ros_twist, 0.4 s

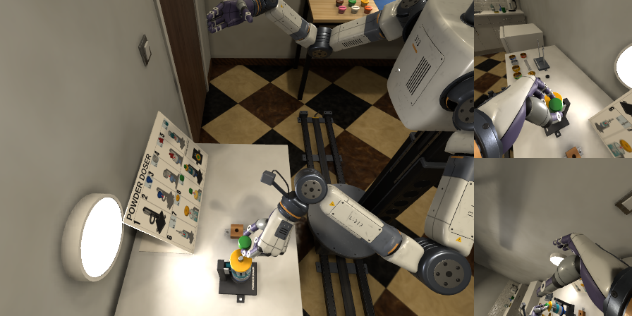R 649 -123 1342, 1 100 10, 100 -1 0, 96, tips 15 -12 123, 21 106 124, 4 106 125, -13 107 122, -28 104 102. L 584 433 1058, 59 -8 -80, -12 -99 0, 18, tips 15 -24 125, 15 -68 125, 7 -45 65, -10 -41 58, -22 -42 52. Camera 583 654 1734, 4 -58 -81, -100 -5 -2

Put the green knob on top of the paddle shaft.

right_twist: {linear: {x: 0.000, y: 0.000, z: 0.000}, angular: {x: 0.00, y: 0.00, z: 0.00}}
right_gripper: {position: 0.096}
right_thumb: {thumb_x: 0.000, thumb_y: 0.000, thumb_z: 0.000}
right_index: {index_x: 0.000, index_y: 0.000, index_z: 0.000}
right_middle: {middle_x: 0.000, middle_y: 0.000, middle_z: 0.000}
right_ring: {ring_x: 0.000, ring_y: 0.000, ring_z: 0.000}
right_little: {little_x: 0.000, little_y: 0.000, little_z: 0.000}
left_twist: {linear: {x: 0.018, y: 0.068, z: -0.008}, angular: {x: 0.01, y: 0.01, z: 0.07}}
left_gripper: {position: 0.002}
left_thumb: {thumb_x: 0.000, thumb_y: 0.000, thumb_z: 0.000}
left_index: {index_x: 0.000, index_y: 0.000, index_z: 0.000}
left_middle: {middle_x: 0.000, middle_y: 0.000, middle_z: 0.000}
left_ring: {ring_x: 0.000, ring_y: 0.000, ring_z: 0.000}
left_little: {little_x: 0.000, little_y: 0.000, little_z: 0.000}
